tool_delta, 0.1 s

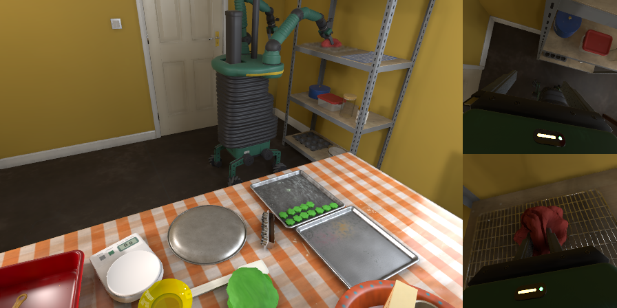R 839 407 2530, 58 75 32, 48 0 -88, 31. L 374 423 2567, 26 96 13, 46 0 -89, 110. Base. Camera 1484, 0 51 86, 100 0 0

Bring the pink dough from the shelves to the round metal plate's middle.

R494500507499497499491 L502500501500500500500 B500500500
